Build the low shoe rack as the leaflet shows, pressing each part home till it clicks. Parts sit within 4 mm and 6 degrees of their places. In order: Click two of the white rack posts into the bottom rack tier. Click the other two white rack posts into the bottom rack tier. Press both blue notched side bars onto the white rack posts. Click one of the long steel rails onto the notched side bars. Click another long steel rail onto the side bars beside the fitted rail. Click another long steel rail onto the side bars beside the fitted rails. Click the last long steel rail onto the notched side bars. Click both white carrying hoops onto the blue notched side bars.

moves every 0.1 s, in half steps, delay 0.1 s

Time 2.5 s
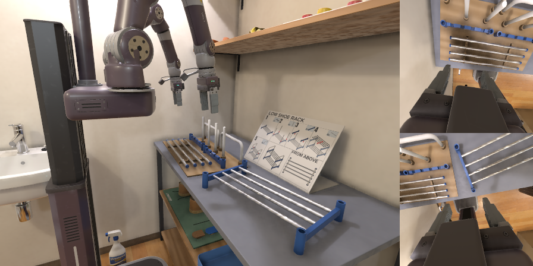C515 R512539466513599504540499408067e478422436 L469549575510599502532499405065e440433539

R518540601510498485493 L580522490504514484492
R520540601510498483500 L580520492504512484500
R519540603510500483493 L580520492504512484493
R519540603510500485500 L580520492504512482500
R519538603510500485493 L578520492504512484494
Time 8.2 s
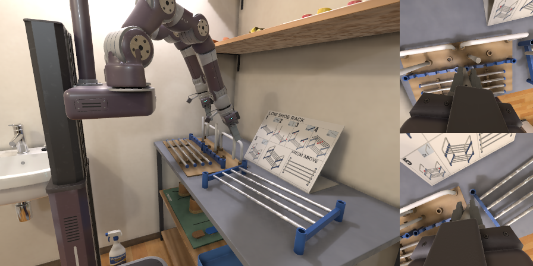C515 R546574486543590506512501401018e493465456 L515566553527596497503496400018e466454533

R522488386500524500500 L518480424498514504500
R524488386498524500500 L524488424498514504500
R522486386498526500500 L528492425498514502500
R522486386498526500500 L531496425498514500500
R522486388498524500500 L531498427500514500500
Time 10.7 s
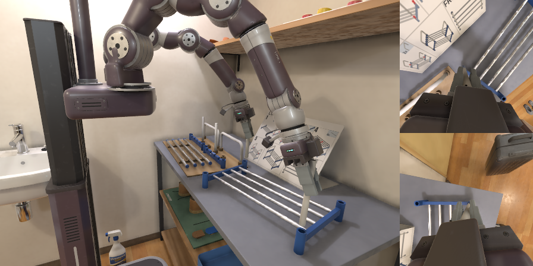C515 R569571366531590470430500429018e512463394 L556571484530594483453500412018e487470494

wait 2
L498498502
R498496504 L498498504
R497496506 L495498505
R495496505
hold
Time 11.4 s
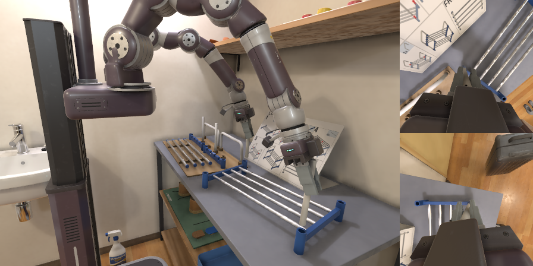C515 R569571367531590470430500429018e512463395 L556571484530594483453500412018e487470494

hold
R497502494 L491508505
R496508487 L487516508
R495514491 L489520507
R496518498 L494520503
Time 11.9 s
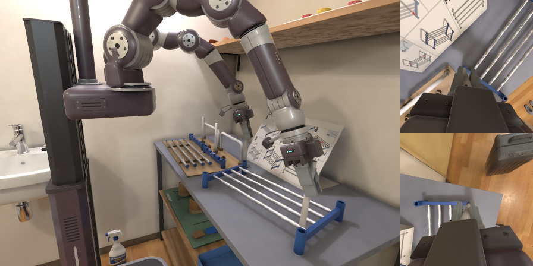C515 R569572365530591470430500429018e512464394 L555573485531594483453500412018e487470495

R496520501 L498520502
R496518501 L498520500
R498516502 L498518500
R496514501 L496516501
R498506502
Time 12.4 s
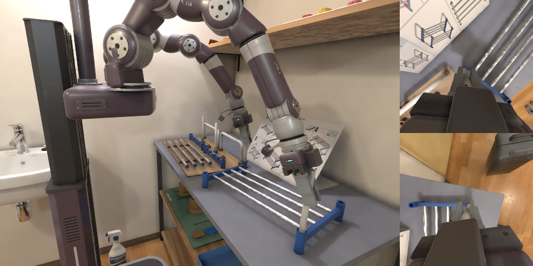C515 R569578365530591470430500429018e512469393 L555579485530594483453499412018e488475495

R498500502 L498500502
hold
hold
hold
R498512502 L496514501
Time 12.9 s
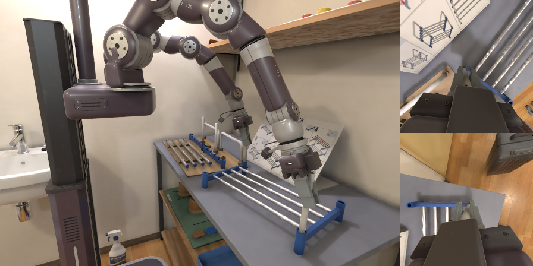C515 R569579365531590470430500429018e512470394 L555580485530594483453500412018e488476495

R498528502 L496530501
R494538501 L494538501
R494544501 L494546499
R496544500
R494538499
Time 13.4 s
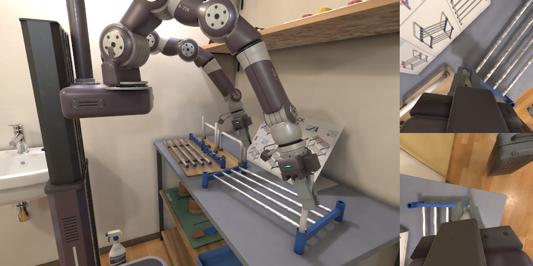C515 R569580365533590470430502429018e513473394 L555582486533593483453501411018e489479495

R494522499 L494524499
R496506500 L494506499
R496494500 L494496499
R496484500 L494486501
R494484499 L494484501
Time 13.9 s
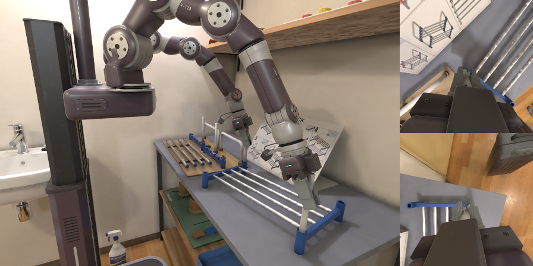C515 R570580365531590470430501429018e512472394 L555581485531594484454500411018e488477495

hold
hold
hold
hold
hold
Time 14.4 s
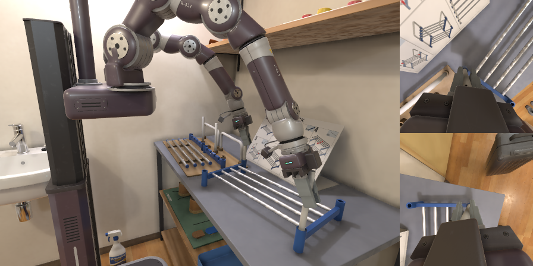C515 R569579365531590470430500429018e512470394 L555580485530594484453500411018e488476495

R496508501 L500506502
R496516501500502498530 L498514502500500500530
R496512501 L498510502
hold
hold
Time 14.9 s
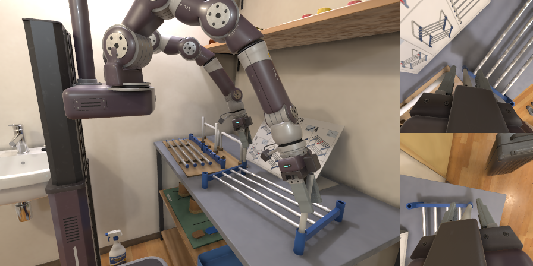C515 R569580365532590470429501429048e512472394 L555581485531594484453500412048e488478495

hold
hold
R487478508 L489484505
R478448517 L483462508
R473426525 L478440511
R466420528 L472434513
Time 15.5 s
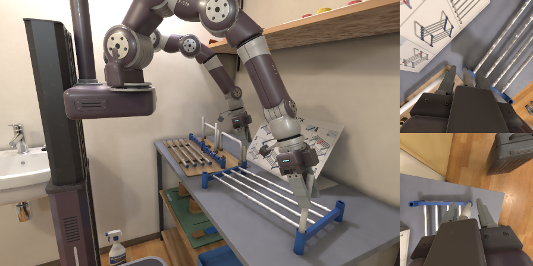C515 R568576367531590470429501429048e509467395 L554578486530594484453500411048e487473495

R466420534500498502500 L472434515
R468426542500494502497 L473436519500498500500
R470440565500486500500 L470444529500490502500
R469454587500480500500 L467454542499484506500
R467470601500476500500 L465470556499480508500
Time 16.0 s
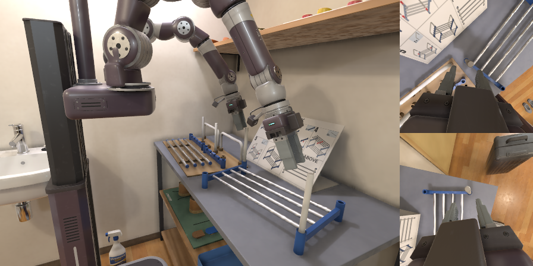C515 R560557378533590471433501426045e500449402 L547562491531594485456500410048e481457498

R465484606502472498500e462480544 L466486566499474508500
R466494609502472498500e465490542 L465496568501472508500
R466498609502472498500e467494542 L466500566501472508500
R466500609500472500500 L468500566501470508500
R466500609500470500500 L468498566501470506497
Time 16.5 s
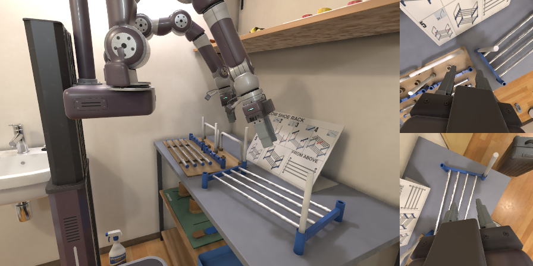C515 R553552405541589480452502412045e489444413 L539558507527596491478497402048e477450505

R464500608502470498500 L468500566501472506500
R464498608502472498497 L466500566501472504500
R466498609500472498500 L465500568501470504500
R466500609500472498500 L467500568502470502500
R466502609502470498500 L468500566502470502500
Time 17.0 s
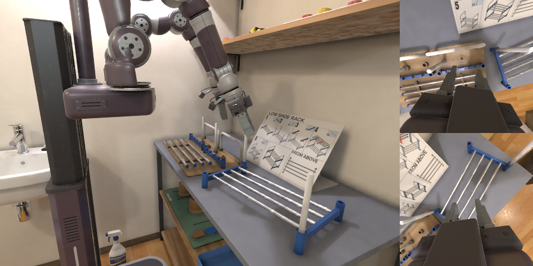C515 R545552434546588490476502403042e481445423 L530558525524597498506497400045e474448514

R466502609502470498500 L468498566502470502500
R464506608502472500500 L467498568504470502500
R464508608500472500500 L468498566504470500500
R466508609500470498500e496514550 L468498566502472500500
R467510607502470498500e496516550 L468498566502472500500
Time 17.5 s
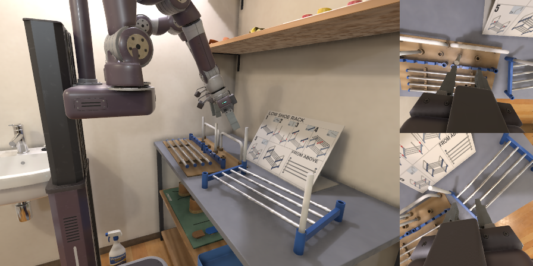C515 R537554464548588502502502400042e477448434 L522558543522597506533498406045e470447522

R465512606502470498500e498520550 L468500566502470500500
R465512606502472498500e496522552 L468498566504470500500
R467510607502472498500e495522554 L468496566504470499500
R465512606500470498500 L468498565504472497500
R465512606500470498500 L470498565506472497500
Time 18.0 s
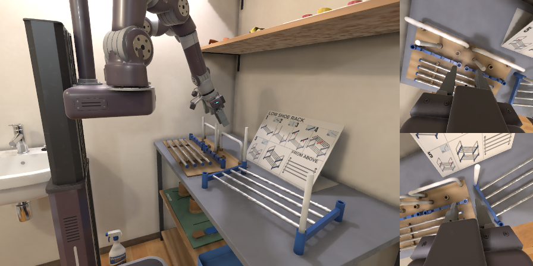C515 R529557492548587515527502404042e476453448 L514558562520597513557499418045e466447530

R467512607502472498500 L470498565506472497497
R467512607502472498500 L468498563507470495500
R465512606502470498500 L468500563507472495500
R465510604502470498500 L472504559507474495500
R468512599502472498500 L475512551506476497500
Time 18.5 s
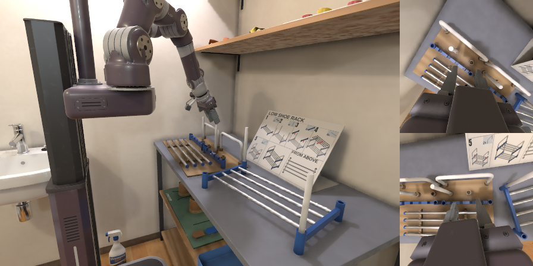C515 R521561522544586526551500414042e474460463 L506558580520595523577500436042e461448537

R475516586502478498500 L483520540504482497500
R484520566502482498500 L492526529502488498500
R497522542 L498524516
R505522521 L501518506
R505512507 L502508500502500498500
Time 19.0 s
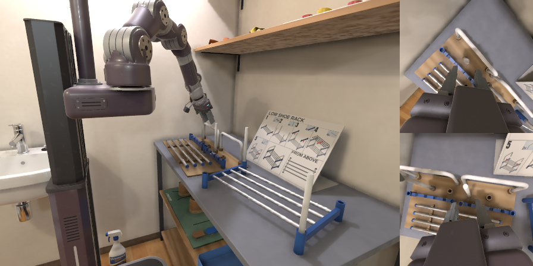C515 R516566542540585534565500424042e474470474 L502564590518594528585500448042e461455543

hold
hold
hold
L498498498
hold
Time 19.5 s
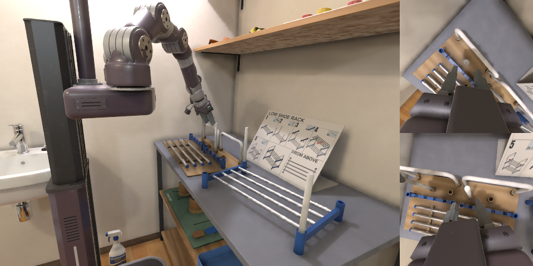C515 R517568543540585534565500424042e474472475 L502566591518594529585499448042e461456543

hold
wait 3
R499498496 L499496496
R499498492 L499496492
hold
hold
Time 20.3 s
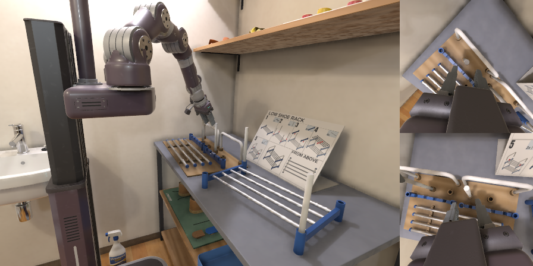C515 R517568543540585534565500424042e474472475 L503566590518594529585500448042e461456543

hold
R502502498 L500502498
R514514502500498500500 L501518504
R528528505 L503538508
R533538510 L506548513
